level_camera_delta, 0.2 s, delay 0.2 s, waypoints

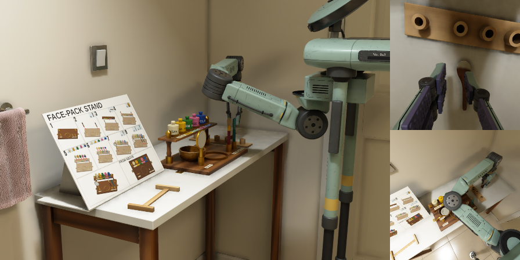R 170 431 2125, 1 100 -1, -94 1 33, 26. Base. Camera 1324, 0 22 98, 100 0 0

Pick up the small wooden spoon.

R504527550501502500500 B500500500
